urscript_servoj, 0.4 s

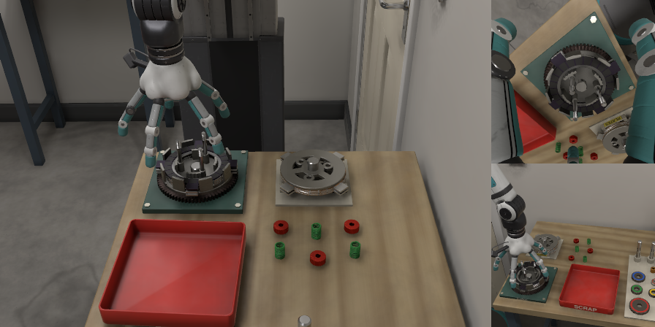R joints 5 30 125 1 25 -96, 477 -38 969, 0 0 -100, -1 100 0, 158, tips 0 -100 141, 95 -31 141, 59 81 141, -59 81 141, -95 -31 141. Torso joints 816. Base. Camera 1372 173 1562, -80 -8 -59, -7 100 -5
servoj([0.0948, 0.5197, 2.1785, 0.0131, 0.4427, -1.6834])
rq_move(0)
set_thumb([0.000, -0.100, 0.141])
set_index([0.095, -0.031, 0.141])
set_middle([0.059, 0.081, 0.141])
set_ring([-0.059, 0.081, 0.141])
set_little([-0.095, -0.031, 0.141])
set_torso([0.816])
set_base([0.000, 0.000, 0.0000])

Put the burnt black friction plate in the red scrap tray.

servoj([0.0935, 0.5519, 2.1707, 0.0108, 0.4187, -1.6793])
set_thumb([0.000, -0.099, 0.141])
set_index([0.094, -0.030, 0.142])
set_middle([0.059, 0.080, 0.141])
